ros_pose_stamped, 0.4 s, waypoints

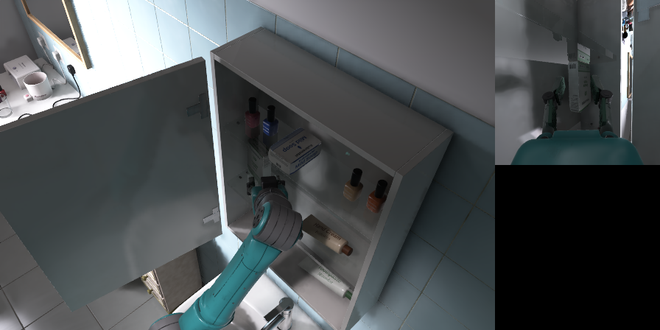R 1064 -77 1441, 53 69 -50, -79 61 0, 46. Camera 607 -542 2203, 45 51 -73, 74 -67 -1
pose: {position: {x: 1.0639, y: -0.0766, z: 1.4410}, orientation: {x: -0.383, y: 0.776, z: 0.222, w: 0.449}}
gripper: {position: 0.0455}

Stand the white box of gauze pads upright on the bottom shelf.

pose: {position: {x: 1.0853, y: -0.0463, z: 1.4378}, orientation: {x: -0.380, y: 0.778, z: 0.220, w: 0.449}}
